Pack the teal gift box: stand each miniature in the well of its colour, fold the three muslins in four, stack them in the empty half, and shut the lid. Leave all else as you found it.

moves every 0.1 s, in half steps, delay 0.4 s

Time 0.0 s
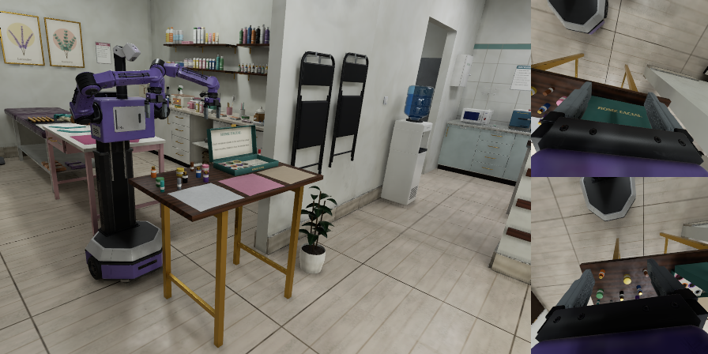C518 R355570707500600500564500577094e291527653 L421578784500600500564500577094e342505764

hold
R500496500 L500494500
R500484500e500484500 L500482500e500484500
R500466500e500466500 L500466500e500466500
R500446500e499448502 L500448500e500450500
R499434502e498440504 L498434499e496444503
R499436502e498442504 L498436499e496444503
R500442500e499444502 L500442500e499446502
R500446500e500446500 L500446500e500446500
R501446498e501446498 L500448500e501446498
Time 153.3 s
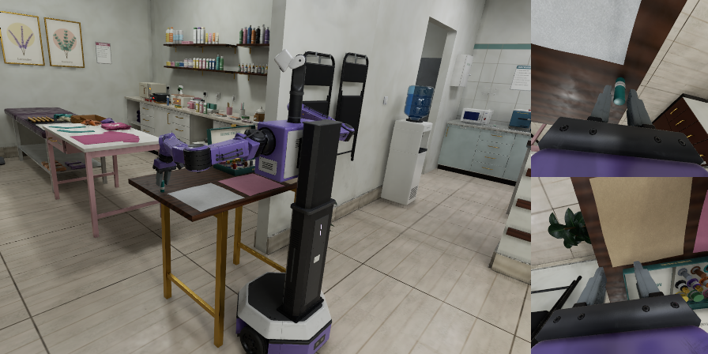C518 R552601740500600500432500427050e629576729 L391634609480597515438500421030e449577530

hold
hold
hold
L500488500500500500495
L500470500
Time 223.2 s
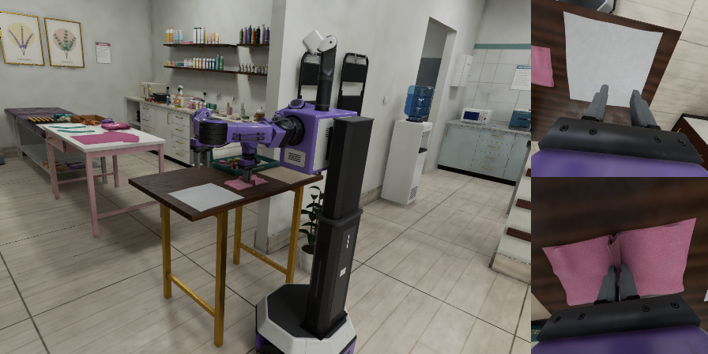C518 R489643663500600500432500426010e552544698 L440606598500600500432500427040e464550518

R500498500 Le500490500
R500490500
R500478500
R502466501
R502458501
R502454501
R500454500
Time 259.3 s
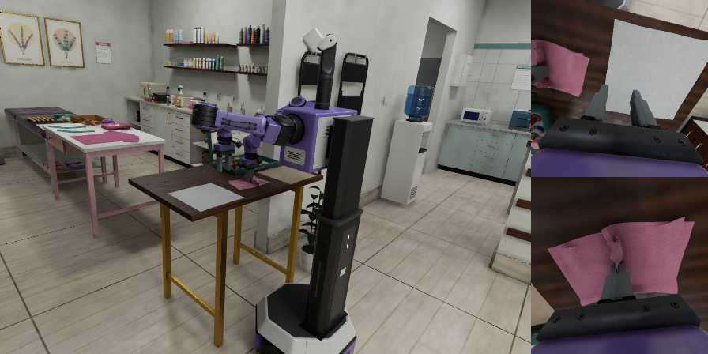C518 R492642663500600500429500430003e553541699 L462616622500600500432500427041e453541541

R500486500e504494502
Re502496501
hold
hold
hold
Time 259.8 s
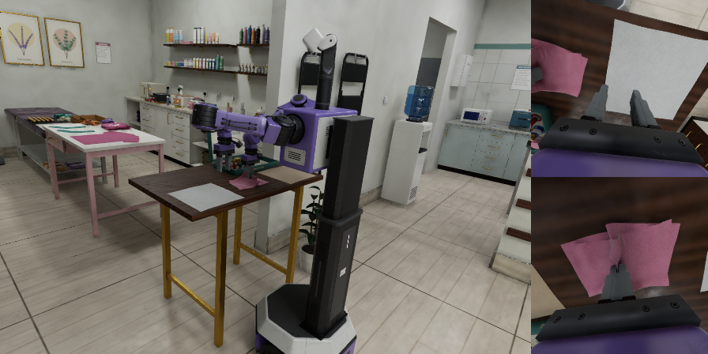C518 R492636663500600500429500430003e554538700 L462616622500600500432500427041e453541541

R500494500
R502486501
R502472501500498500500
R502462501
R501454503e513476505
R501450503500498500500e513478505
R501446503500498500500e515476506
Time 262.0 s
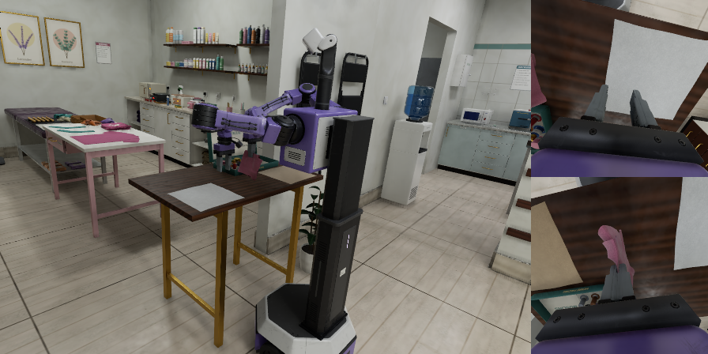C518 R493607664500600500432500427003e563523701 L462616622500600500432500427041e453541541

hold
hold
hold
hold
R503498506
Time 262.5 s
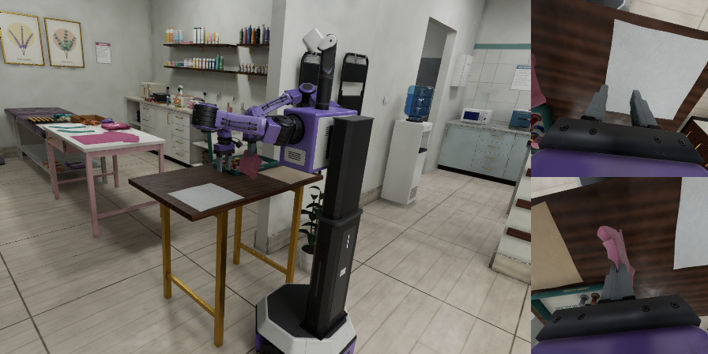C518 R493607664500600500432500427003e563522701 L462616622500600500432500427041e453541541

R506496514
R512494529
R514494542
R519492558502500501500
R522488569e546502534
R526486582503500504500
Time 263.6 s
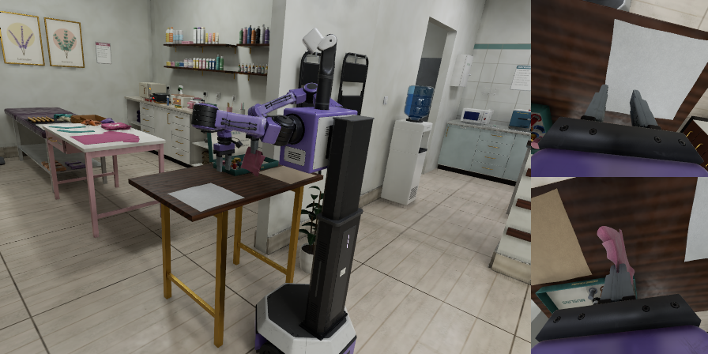C518 R497605677499600501432500427003e571522707 L462616622500600500432500427041e453541541

R525486611504500502500e551514523
R513488607504500502500e536514517
R500492598e517516511
R489494589504500502500e501516507
R474498582e485520503
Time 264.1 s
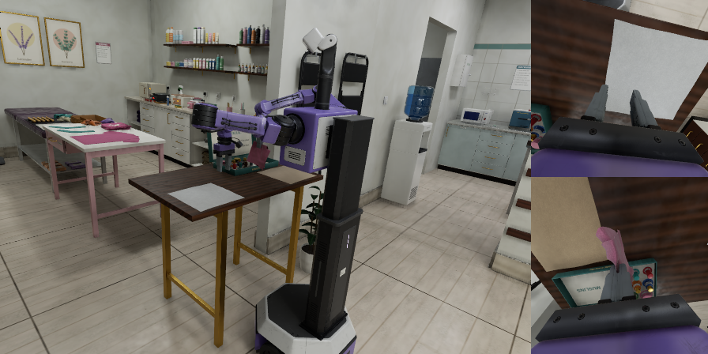C518 R504601699497600502432500427003e585524714 L462616622500600500432500427041e453541541

R466500577504500502500
R457502572
R452504568503500504500
R449504566503500504500
R450506564
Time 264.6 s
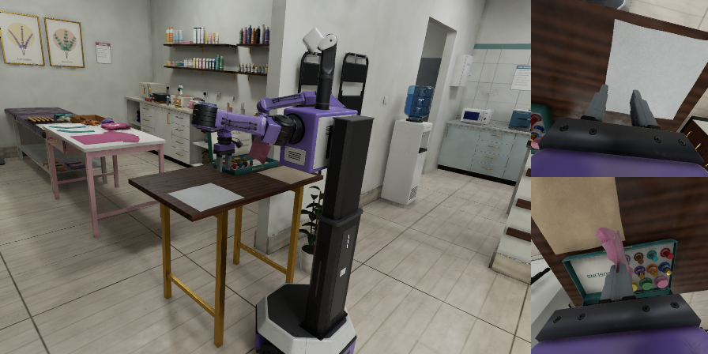C518 R504599719496600504432500427003e588527717 L462616622500600500432500427041e453541541

R455512558504500502500
R462522550504500502500e456536488
R472534535
R483542523
R492548511
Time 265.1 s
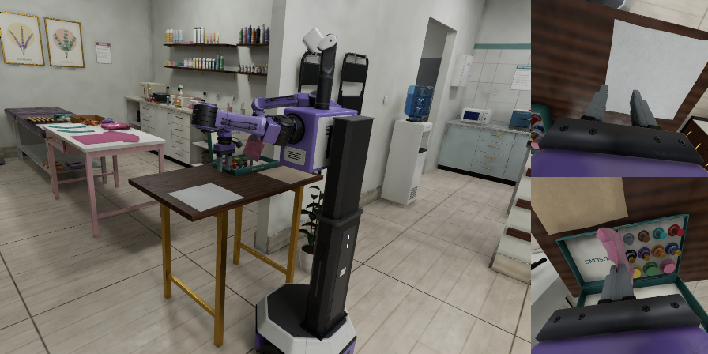C518 R494600733495600505432500427003e578531715 L462616622500600500432500427041e453541541

R499550506
R507548508499500502500
R513542514497500505500
R521536520494500506500
R525530525494500506500
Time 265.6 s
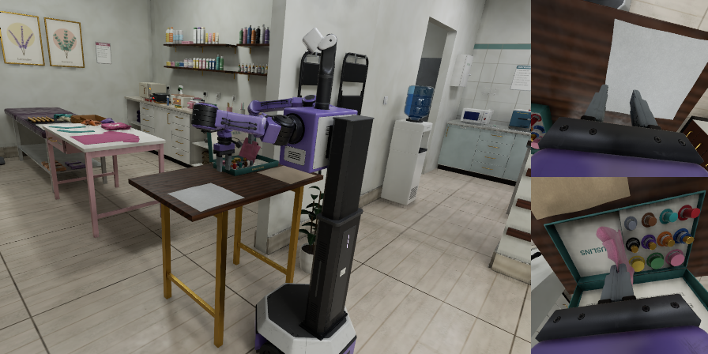C518 R489607741494600506432500427003e571538713 L462616622500600500432500427041e453541541

R526526528494500506500
R526526528494500506500
R524526527492500507500e528528515
R523526526492500507500e525528513
R524528527491500509500
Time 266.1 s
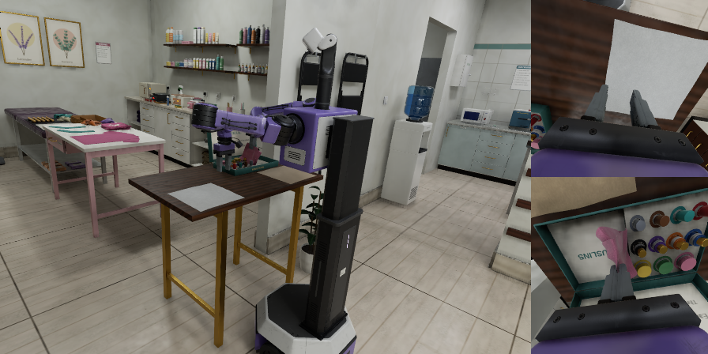C518 R492615744492600504432497427003e574542715 L462616622500600500432500427041e453541541

R523530526493500510500
R525530525492500507500
R522530523492500507500
R523530524492500507500
R522530523491500509500
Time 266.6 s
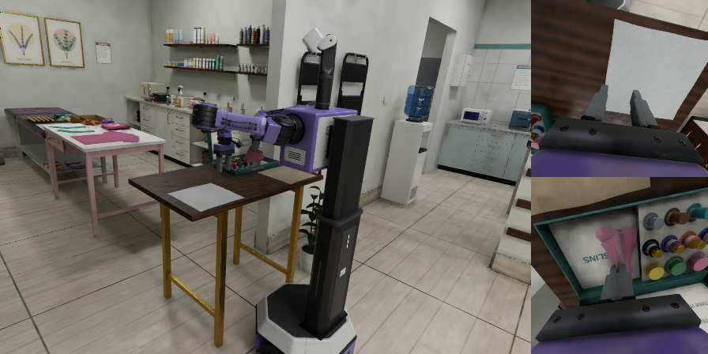C518 R496621749487599498432490427003e579547718 L462616622500600500432500427041e453541541

R522530523493500510500
R522530523494500508500
R519530519492500507500
R517530518492500507500
R517528518492500507500
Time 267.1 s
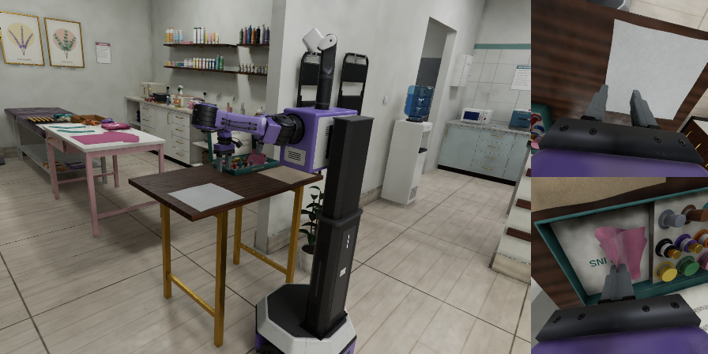C518 R501627754481598492433482428003e582551719 L462616622500600500432500427041e453541541

R517528518494500508500
R516524517494500508500
R513520514
R509514509496502503500
hold
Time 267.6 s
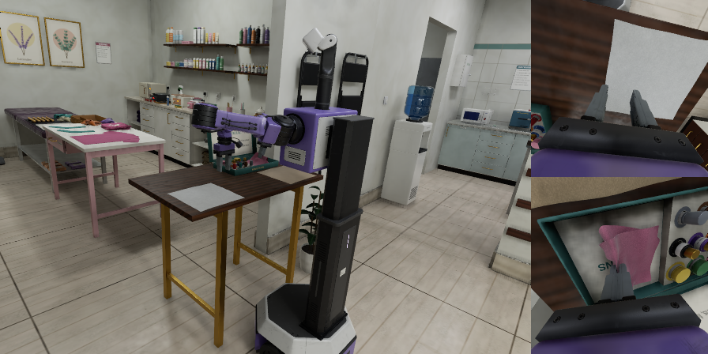C518 R505633759476596487435474429003e584556720 L462616622500600500432500427041e453541541

hold
hold
hold
R504502502499500502500
R506504506498500504500
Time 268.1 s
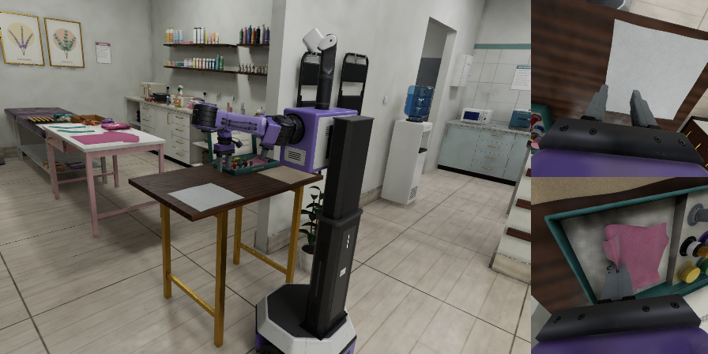C518 R508637761473595484435469430003e585560720 L462616622500600500432500427041e453541541

R510508510495500504500
R511510513495500504500
R511512513495500504500
R510510510495498504511
hold
hold
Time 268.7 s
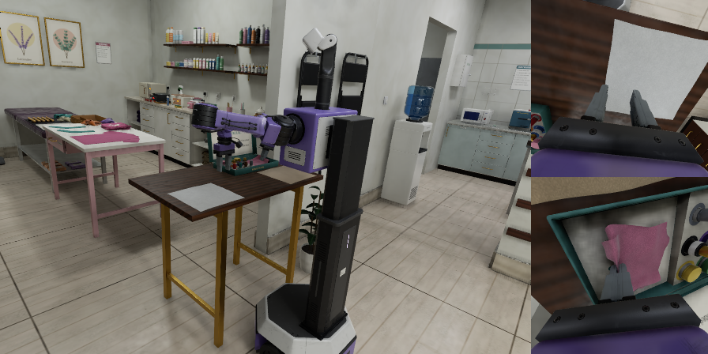C518 R508638762472594483435468431003e585560720 L462616622500600500432500427041e453541541

hold
R500500500500500500508
R499498502
R501496503
R503490504
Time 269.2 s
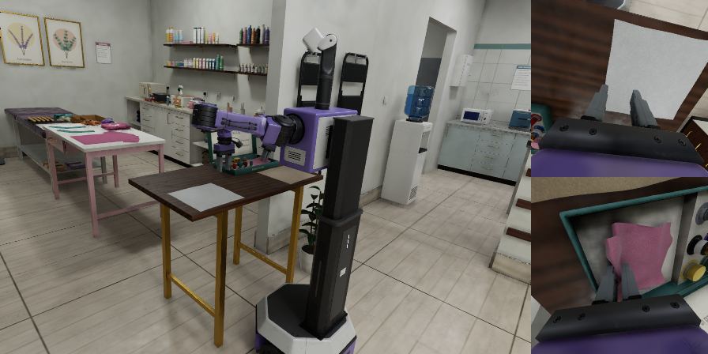C518 R510640764470593480437464431014e584563719 L462616622500600500432500427041e453541541

R506484506
R511476508
R515470510
R514466508
R511464501504500497503
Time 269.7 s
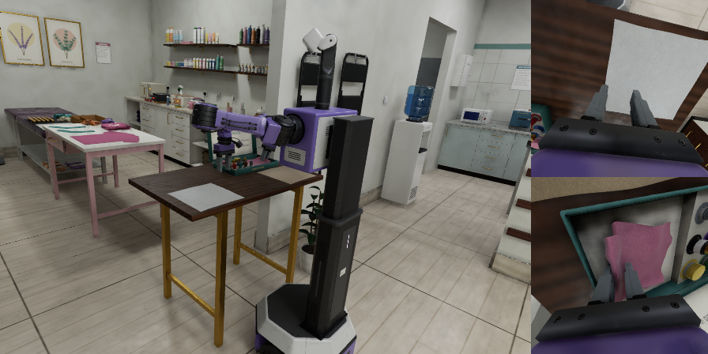C518 R510639764470593480437464431022e584563719 L462616622500600500432500427041e453541541

R506458489507500495500e532470513
R501454478510500490504e534462509
R495446468514500487500
R491440461516500483500
R489438458518500483500
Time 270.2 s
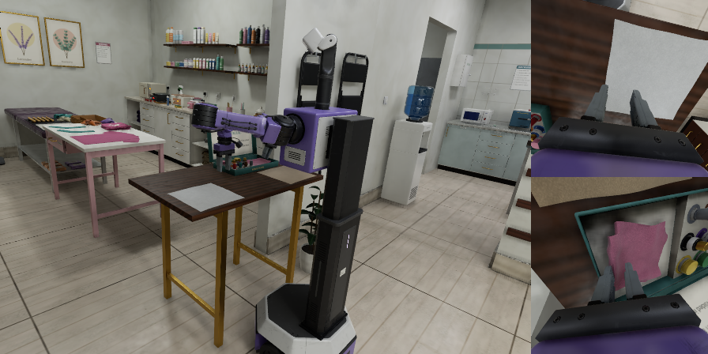C518 R513633766470593480437465431025e587559721 L462616622500600500432500427041e453541541

R490438456518500483504
R491444461515500485500
R493452467514500487500
R495464475510500490500
R496474482
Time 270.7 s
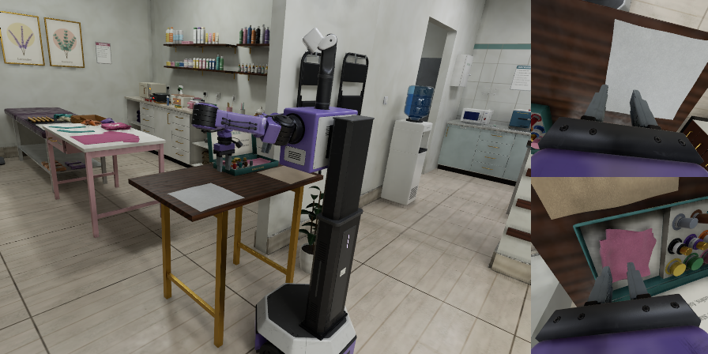C518 R512623760478597490434478428029e593550722 L462616622500600500432500427041e453541541

R497484489505500496500
Re500502500
hold
hold
hold
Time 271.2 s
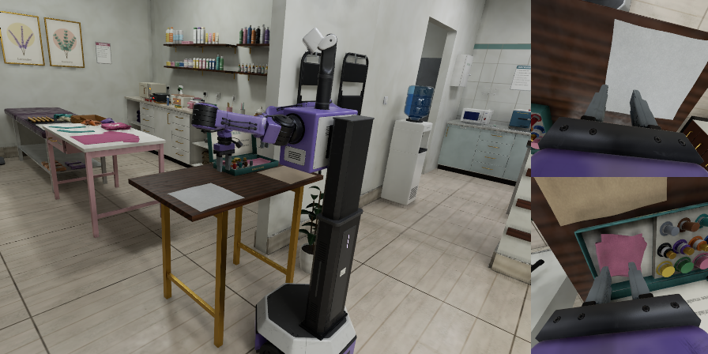C518 R510613753487599499432490427033e593541721 L462616622500600500432500427041e453541541

hold
R509502496 L509502505
R516502491498500499500 L521502511
R531506485 L540506523
R544508478 L555506534500500500497
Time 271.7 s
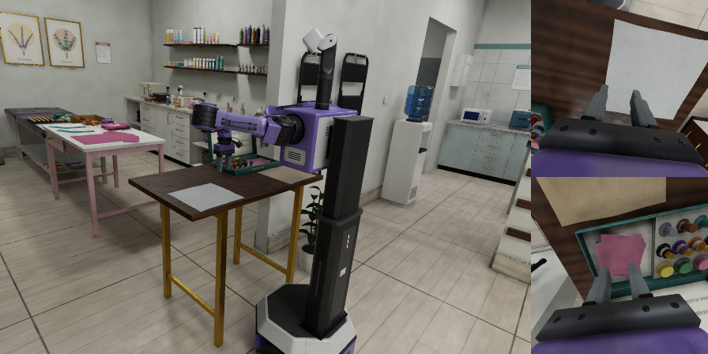C518 R510612752488599500432492427033e593541721 L462616622500600500432500427041e453541541

R561512471499500497500 L575508547
R573514465500500496500 L590510557e490486590
R583516459500500496500e583500501 L602512564e495486606
R592518456500500496500e590506498 L609514568e501490616
R595520453500500496500e594512494 L611514568e511490624
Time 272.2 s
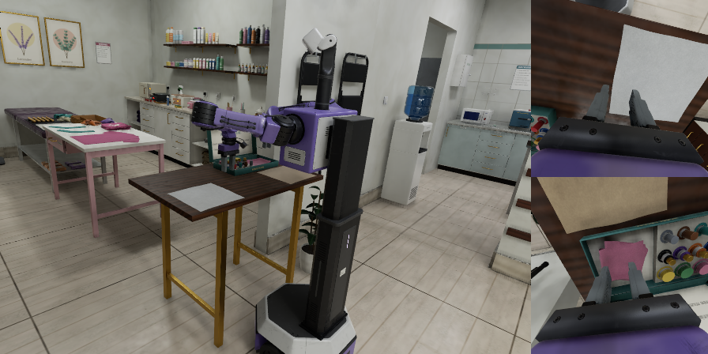C518 R515613750488599500432492427033e598541722 L468617626500600500432500427038e452540545

R599520451498500495500e595514487 L612514571e519492626
R600520449498500495500e595518483 L612514571e528494626
R600518449498500495500e595524479 L612514571e536498624
R600518449499500493500 L613514569e546502622
R602520450 L613514569503500499497e553506617
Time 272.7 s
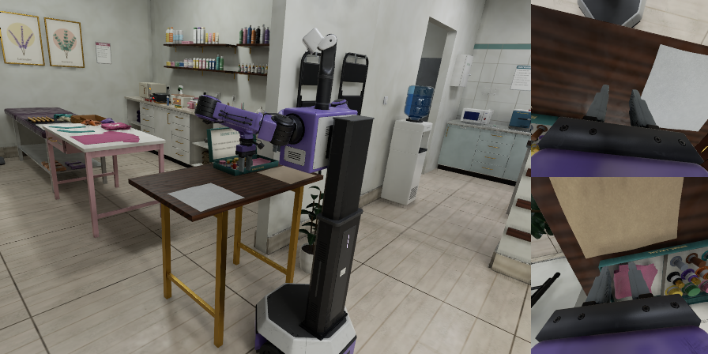C518 R533617741491600500432494427033e615541722 L489619639500600499432499427038e452536567

R602520450499500493500 L612514571e562510613
R602520450 L612512571e569512608
R599520451499500493500 L612512571e577516602
R596520452 L612512571e582520596
R593518454501498494500 L608514569e585522587
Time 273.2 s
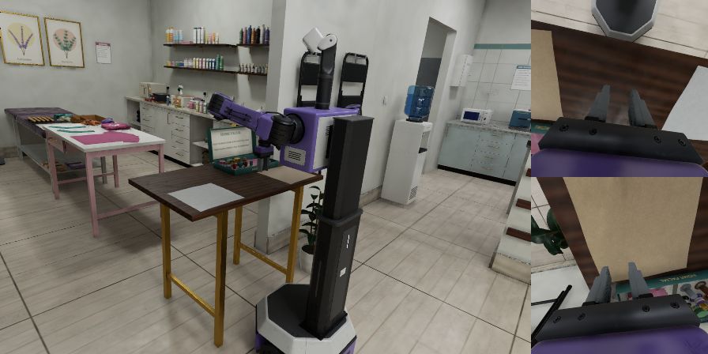C518 R553621731494600500432496427033e635546717 L512622654500600500432500427035e459536593

R586516458 L605514567e587526579
R577514462500500496500 L593512559e580524563
R564512469498500495500 L578508549e569518548
R549510476 L557506537e554518536
R534508484 L539504528
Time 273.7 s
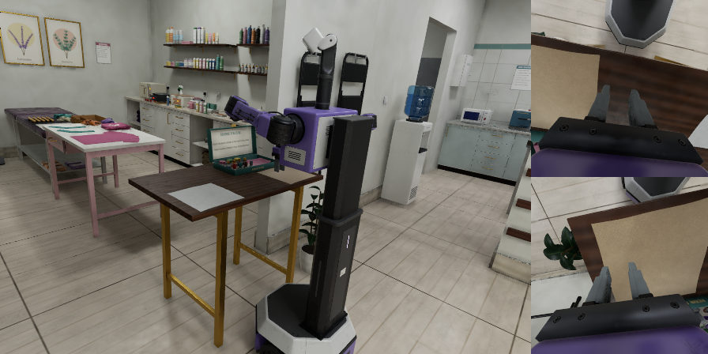C518 R573625721497600500432498427033e654555706 L535625668500600500432500427035e475539614

R519504490 L521502516
L510502507
hold
hold
hold
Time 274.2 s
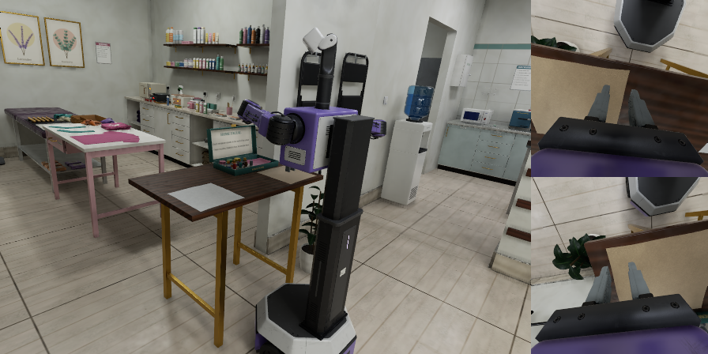C518 R584627716499600500432500427033e664562693 L549627677500600500432500427035e489543624

R503510499 L501508498
R505522496 L506520494
R509540491 L512540490
R513554489 L516554488
R512558490 L513560489e515534510
R508556493 L512556490e510536507
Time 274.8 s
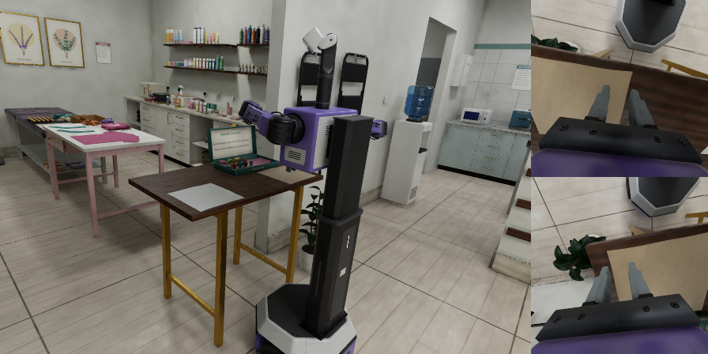C518 R585628715500600500432500427033e665562692 L549628677500600500432500427035e490543625

R505546496e499506502 L506546494
R503536499 L502536496
R500526500 L500528500
R500516500 L500518500
R500512500 L500512500
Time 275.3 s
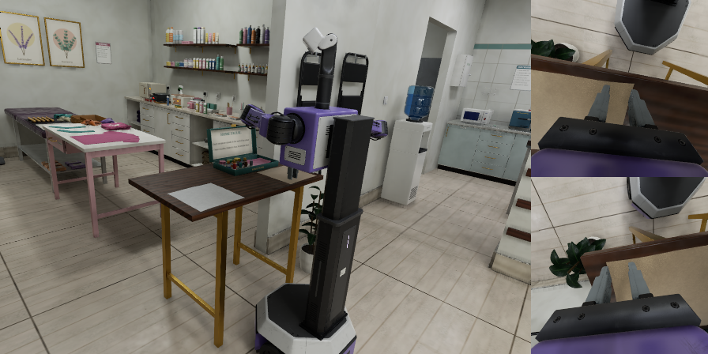C518 R587638714500600500432500427033e666563692 L552638675500600500432500427035e492548627

R500510500 L501510498
hold
L500504500500500500497
L500504500500500500496
R500504500500500500500
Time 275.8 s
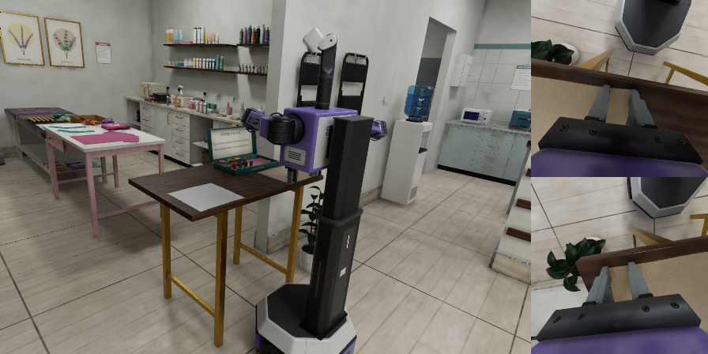C518 R587643714500600500432500427033e665563692 L552643675500600500432500427035e493552627

L500504500500500500503
hold
hold
hold
hold
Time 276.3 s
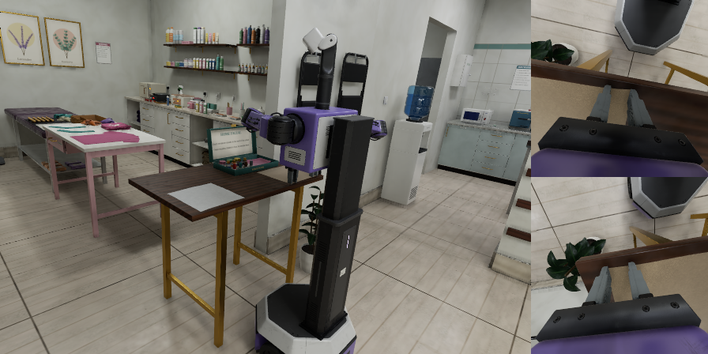C518 R587643714500600500432500427033e665563693 L552643675500600500432500427031e493552627

R496502498500500500495 L501504503500500500494
R496502495500500500490 L503504504500500500490
R496504495 L504504505500500500490
R496504495500500500493 L504504505500500500490
R496504495 L503504506500500500490
R494502494498500499494 L503504506500500500490
R495502493 L503504506500500500495
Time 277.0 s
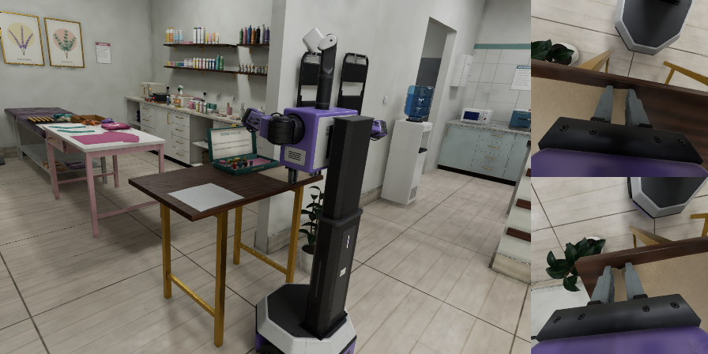C518 R587643713500600500432500427023e665563693 L553643675500600500432500427024e494552627

R494504494500500500495 L505504507500500500493e504518502
R496504495500500500495e498500504 L506504506500500500495
R496502495 L506504506
hold
R497504496
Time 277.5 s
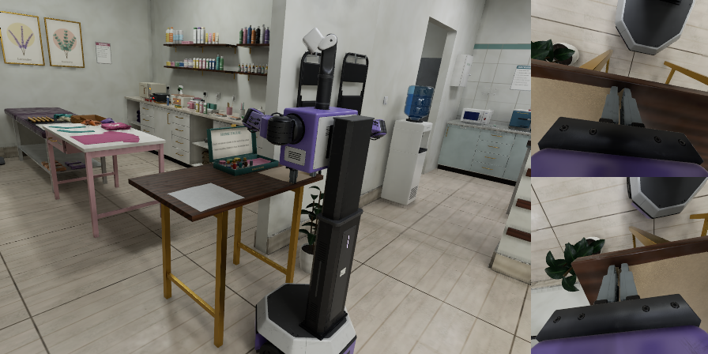C518 R586643712500600500432500426010e664562694 L553643676500600500432500427010e495553628

hold
hold
hold
hold
L499498502
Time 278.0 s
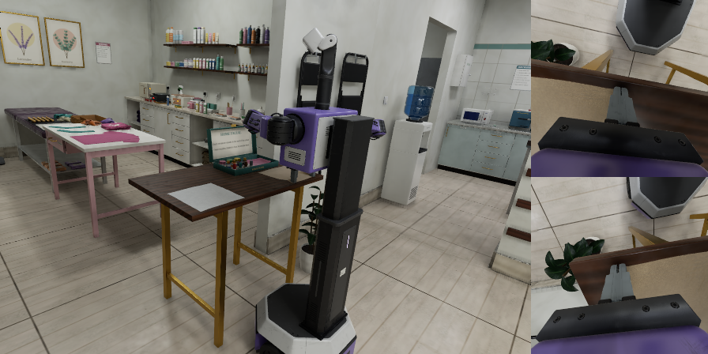C518 R585643712500600500432500427002e663562695 L554643677500600500432500427000e495554628

L499492502498500499509
L498482504
L499474506500500500518
L499468511e496488498
L498468512500500500509
L500470513
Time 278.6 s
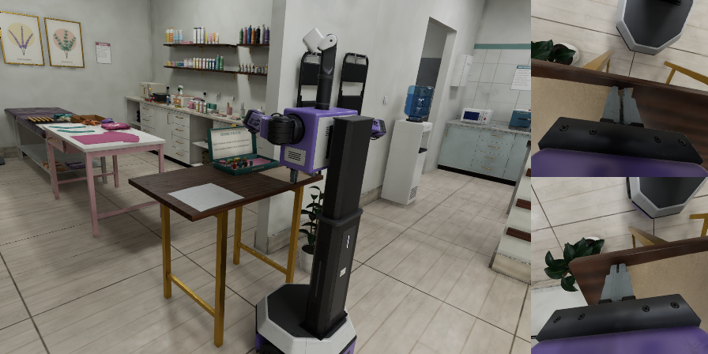C518 R585643712500600500432500426002e663562695 L554643677500600500432500427008e495554628

L499476511
hold
hold
hold
hold
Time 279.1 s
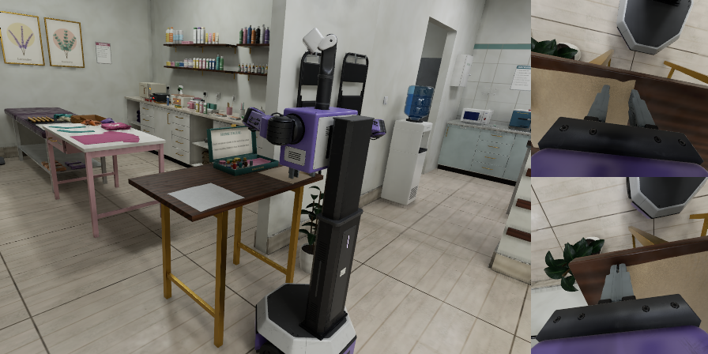C518 R585643712500600500432500427002e663562695 L554636679500600500432500427036e495552628

L503510495500500500497
L505522487
L507536483
L505540487e504524502
L502534492
L502524496
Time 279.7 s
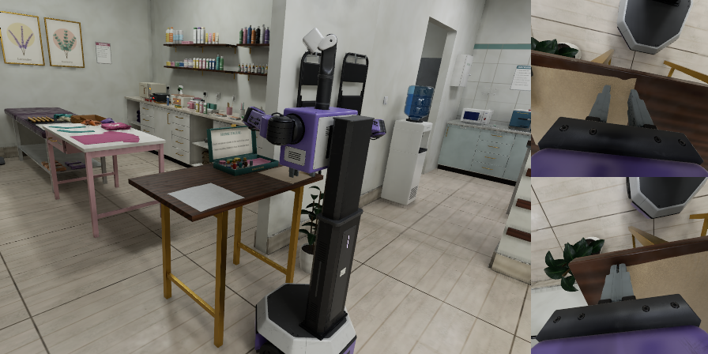C518 R585643712500600500432500427002e663562695 L554636680500600500432500427033e495551628

L500516500
L500512500
hold
L500504500
L498504499500500500497
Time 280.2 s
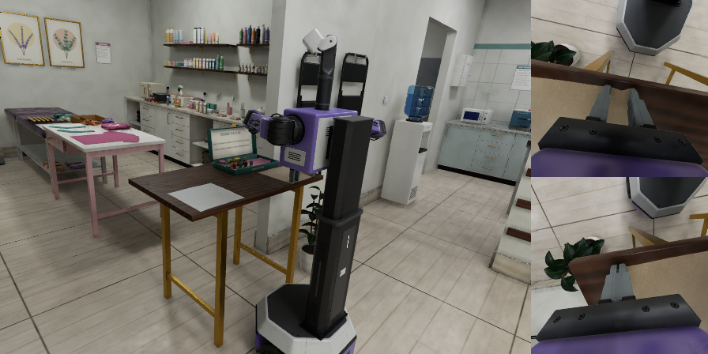C518 R585643712500600500432500427002e664563694 L555642677500600500432500427033e496554628

hold
hold
hold
hold
hold
L500504500500500500496
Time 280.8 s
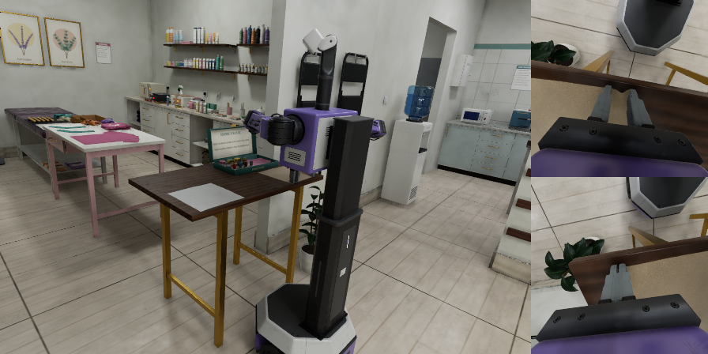C518 R585643711500600500432500427002e664563694 L555643677500600500432500427030e496555628

L501504503500500500490
hold
L503504504500500500494
Le502512501
L503504504500500500493
L503504504500500500493
L503504504500500500495
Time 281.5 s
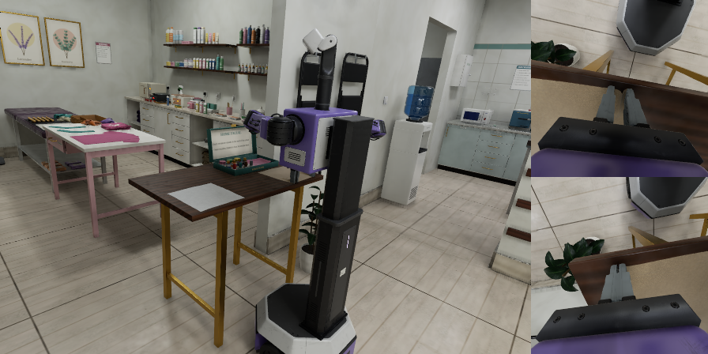C518 R585643711500600500432500427002e664563694 L555643678500600500432500427014e496555628

hold
hold
hold
hold
hold
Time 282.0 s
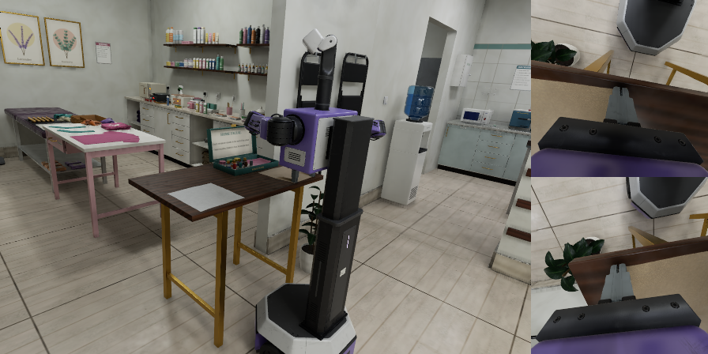C518 R585643711500600500432500427002e664563694 L556643678500600500432500427002e496556628

R496496503 L497498505
R493490505 L492492507e491500495
R485478510 L484480512e490498497
R480466512 L479466514
R474452515 L471454516
R467442519 L466444521
R463436523 L462438525e477472488
R462436525 L461434527
